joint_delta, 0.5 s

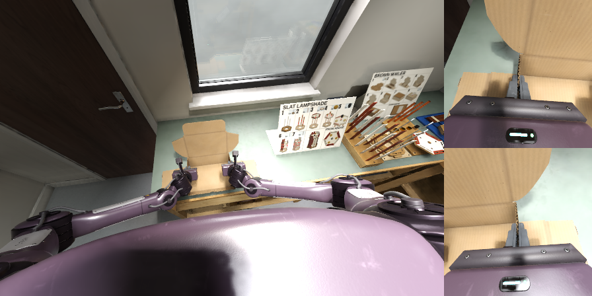R joints 24 37 -83 94 25 -53 63, 468 -105 58, 68 1 -73, 0 -100 0, 3. L joints 29 40 -89 96 24 -53 70, 468 125 58, 69 0 -72, 0 -100 0, 3. Torso joints 913. Base. Head -8 58. Camera 119 -9 790, 52 -7 -85, -14 -99 0

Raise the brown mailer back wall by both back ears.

R436466695478162455615501 L427473715476132474634515 T499 B500500500
